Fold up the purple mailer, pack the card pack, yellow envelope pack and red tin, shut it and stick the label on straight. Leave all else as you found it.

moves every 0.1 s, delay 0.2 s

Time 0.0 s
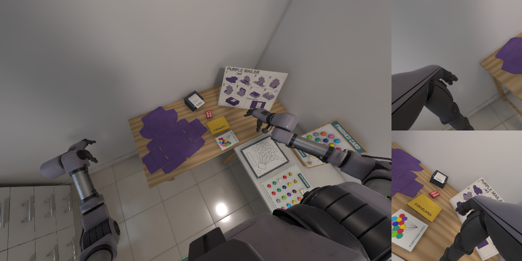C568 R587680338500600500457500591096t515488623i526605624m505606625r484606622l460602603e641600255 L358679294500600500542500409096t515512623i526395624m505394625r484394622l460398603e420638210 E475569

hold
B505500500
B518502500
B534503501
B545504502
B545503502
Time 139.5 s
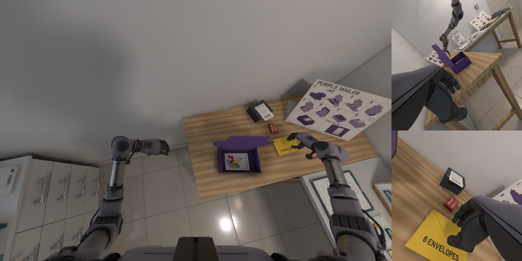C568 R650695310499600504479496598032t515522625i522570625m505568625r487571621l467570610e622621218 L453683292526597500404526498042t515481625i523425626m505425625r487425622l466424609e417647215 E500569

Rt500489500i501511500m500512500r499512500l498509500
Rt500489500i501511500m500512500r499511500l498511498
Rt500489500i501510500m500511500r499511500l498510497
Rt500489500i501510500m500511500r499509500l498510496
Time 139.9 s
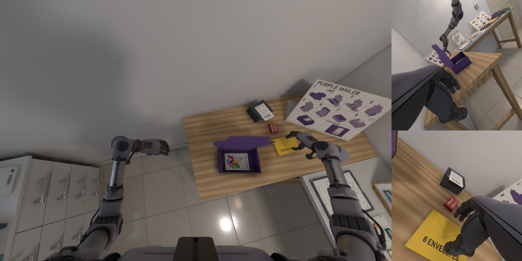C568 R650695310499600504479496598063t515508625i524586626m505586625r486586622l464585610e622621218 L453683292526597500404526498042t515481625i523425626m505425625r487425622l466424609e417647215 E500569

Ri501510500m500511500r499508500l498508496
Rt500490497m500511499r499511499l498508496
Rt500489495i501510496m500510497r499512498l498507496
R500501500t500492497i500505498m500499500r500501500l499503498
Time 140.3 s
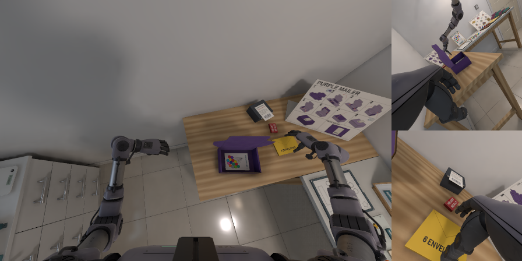C568 R650695310499600504479496598092t515494625i525600626m505601626r485599622l461597605e622621218 L453683292526597500404526498042t515481625i523425626m505425625r487425622l466424609e417647215 E500569

R501509502500499500500t500499500i500501500m500499501r500500501l500500501
R502519504500498500500t500499500i500502500m500502500r500502499l499502499
R501518503t500496497i501505497m500508496r499508496l499505496
Rt500491495i501511493m500510494r499509495
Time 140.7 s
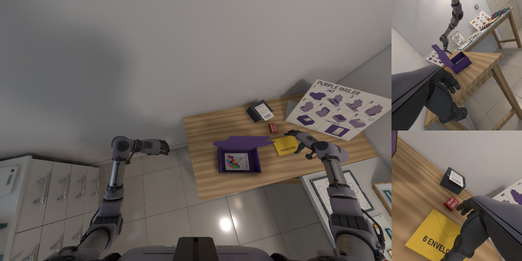C568 R650697311499600504478496598096t515485621i526608623m505606625r484606621l460603602e621622219 L453683292526597500404526498042t515481625i523425626m505425625r487425622l466424609e417647215 E500569

Rt500488495i501511493m500511493r499509494l498508494
R501500500t500489494i501508493m500511492r499508494l497512490
Rt500493494i501506494r499508494
Ri501506493l499506494
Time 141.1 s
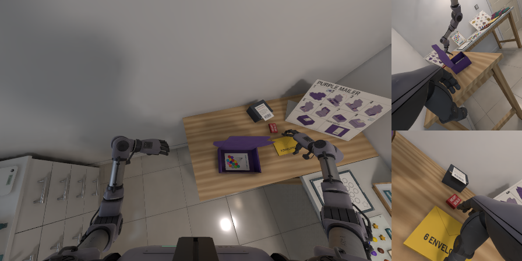C568 R650701311499600504477496597096t515477618i527614621m505617619r483616616l459607600e618624223 L453683292526597500404526498042t515481625i523425626m505425625r487425622l466424609e417647215 E500569

Ri501505496
hold
hold
hold
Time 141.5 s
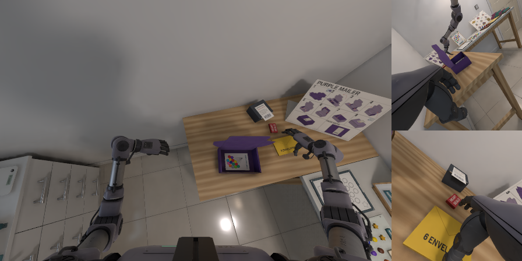C568 R650702311499600504477496597096t515470612i528622613m505624613r482624610l457616592e618624223 L453683292526597500404526498042t515481625i523425626m505425625r487425622l466424609e417647215 E500569

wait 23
R499500500
hold
hold
hold
R500508500t500501503i500497502m500498502r500497502l501497503
R500517500t500505505i499495504m500496504r501494504l501495505
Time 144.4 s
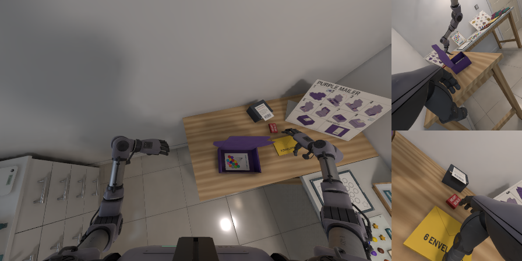C568 R650702311499600504477496597096t515470612i528623613m505624613r482624610l457616592e618624223 L453683292526597500404526498042t515481625i523425626m505425625r487425622l466424609e417647215 E500569

R499519501m500496504l501495504
R499516500500499500500i499495504m500495504r500495504l501495504
R501512500t500502501i499494504m500494504r500496503l501495503
R500507500i499494504m500494504r500496503l501495503
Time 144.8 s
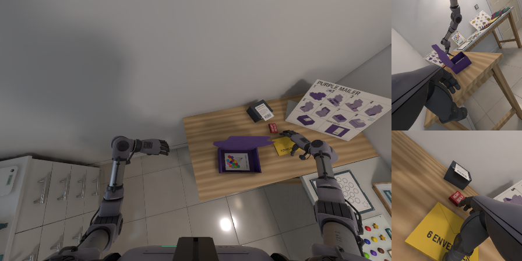C568 R650708312499600504477496597096t515474616i527618616m505620617r483619614l458611597e615626227 L453683292526597501404526498042t515481625i523425626m505425625r487425622l466424609e417647215 E500569

R500503500t500502500i499494503m500494503r501495503l501495503
Rt500503500i499494503m500494503r501495503l501497503
Rt500505502i499495503m500495503r501495503l501497503
Rt500505503m500495503r500495503l501497502
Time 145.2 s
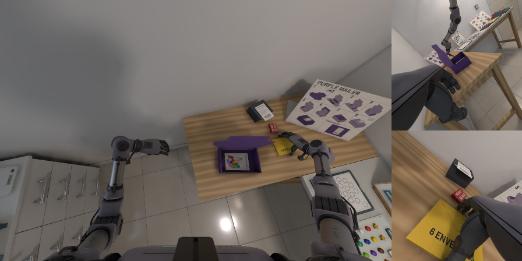C568 R650711311499600504476496597096t515477617i527611621m505613622r483613618l460605601e614627230 L453683292526597500404526498042t515481625i523425626m505425625r487425622l466424609e417647215 E500569

Rt500505503i499495502m500495502r500495502l501496502
Rt500505503i499495502m500494501r500495501l501496502
Rt500505503r500495501l501496502
Rt500501500i500501499m500495500r500495500l501496502
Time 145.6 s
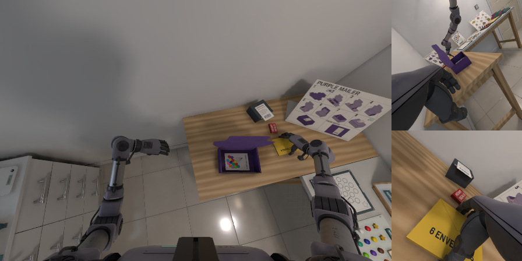C568 R650711312499600504476496597096t515482620i526606624m505606625r484606621l461597606e614627230 L453683292526596500404526498042t515481625i523425626m505425625r487425622l466424609e417647215 E500569

Rt500508502i500499500m500499500r500498500l500502499
Rt500516505i500496502m500498501
Rt500524507i500493502m500497501r500497501
Rt500522506m500495501
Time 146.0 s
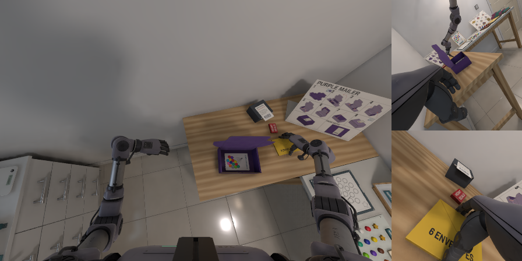C568 R650710312499600504476496597096t515481619i526604625m505604625r484603621l462595607e614627230 L453683292526597501404526498042t515481625i523425626m505425625r487425622l466424609e417647215 E500569

Rt500519505i500492502
hold
R499501501i499491503m500494501
hold
hold
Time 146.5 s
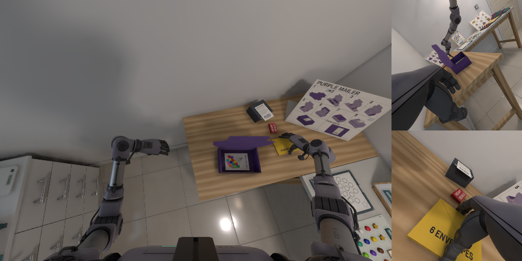C568 R650710311499600503476497597096t516485620i526605624m505605625r484604621l462595607e614627230 L453683292526596500404526498042t515481625i523425626m505425625r487425622l466424609e417647215 E500569

R498501500t499513505i500492502m500494500
Rt499508504i500496501m500497500r500497501
hold
hold
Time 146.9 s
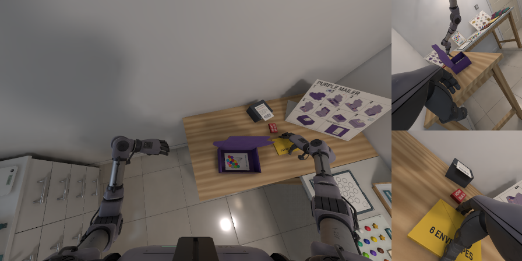C568 R650710311499600503476497597096t515485620i526605624m505605626r484604621l462596606e614627230 L453683292526596500404526498042t515481625i523425626m505425625r487425622l466424609e417647215 E500569

hold
Rt501510504i500497501r500498501
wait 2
Rr500499500
Rt501512504i500495501m500496500
hold
Rt501514505i500494502r500497501
R500500500
R499499500
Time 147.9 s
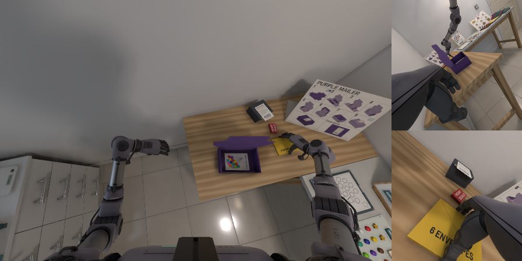C568 R650710311499600504476496597096t515484620i526606624m505605625r484605621l462596606e614627230 L453683292526596500404526498042t515481625i523425626m505425625r487425622l466424609e417647215 E500569

R499496500
R500488500t500514505i500493502m500494501
R501480500
R501473499t500510502m500497500r500499500
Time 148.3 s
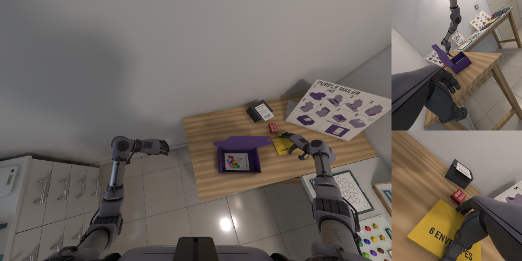C568 R650709312499600504476496597096t515486621i526605625m505605625r484604622l462596606e614627229 L453683292526597500404526498042t515481625i523425626m505425625r487425622l466424609e417647215 E500569

R500469500t500508502i500493502m500494500
R499478500t500489497i500501499m500500499l500498501
Rt500475492i500500499m500498500r500497500l501495502
Rt500479492i500503499m500496500r500496500
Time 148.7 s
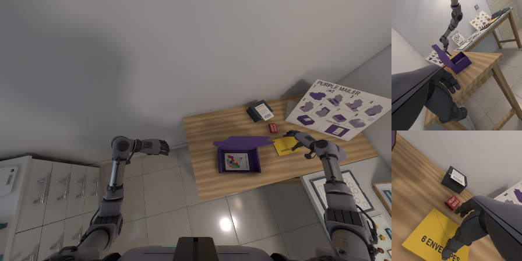C568 R650697311499600504476496597080t516501626i525596627m505597626r484602622l462596606e620623221 L453683292526596500404526498042t515481625i523425626m505425625r487425622l466424609e417647215 E500569

Rt500493496i500504498l501497501
Rt500505502m500495500r500496500l501497501
Rt500502501m500495500r500496500l501495501
Rt500503502i501507498m500495500r500496500l502492501
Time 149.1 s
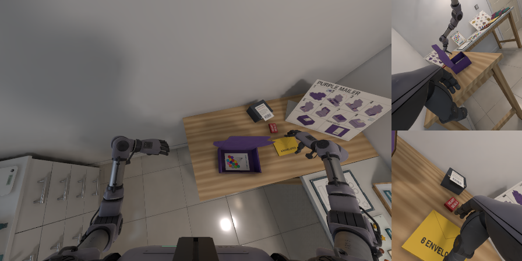C568 R650696311499600504476496597096t516481619i525595627m505593625r485598622l463591608e621622220 L453683292526597500404526498042t515481625i523425626m505425625r487425622l466424609e417647215 E500569

Rt500505502i501508498m500495500r500496500
Rm500495500r500496500l501496500
Rt499505502m500495500r500496500l501496500
Rm500495500r500496500l501496500
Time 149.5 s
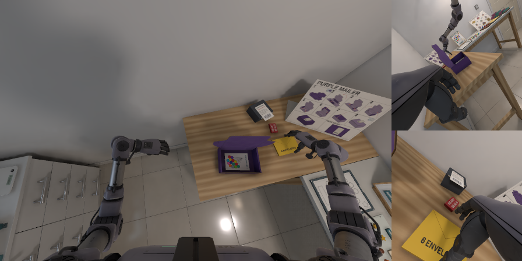C568 R650696311499600504476496597092t516487623i526602626m505586625r485592622l465582610e621622220 L453683292526597500404526498042t515481625i523425626m505425625r487425622l466424609e417647215 E500569

Rt500505502i500501500m500495500r500496500l501496500
Rt500503501m500495500r500496500l501496500
Rt500504501m500495500r500496500l501496500
Rt500505500m500495500r500496500l501496500
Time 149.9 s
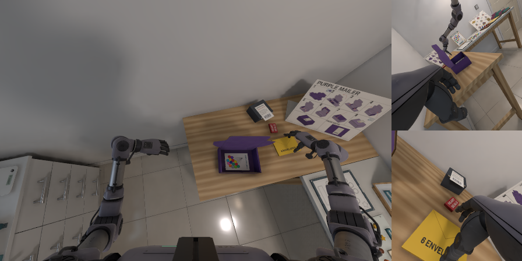C568 R650697311499600504476496597086t515491624i526603625m505581625r486588622l466577610e621622220 L453683292526597500404526498042t515481625i523425626m505425625r487425622l466424609e417647215 E500569

Rm500495500r500495500l501496500
Rt500503500m500495500r500495500l501496500
Rt500504500m500495500r500495500l501495500
Rt500504500m500495500r500495500l501495500
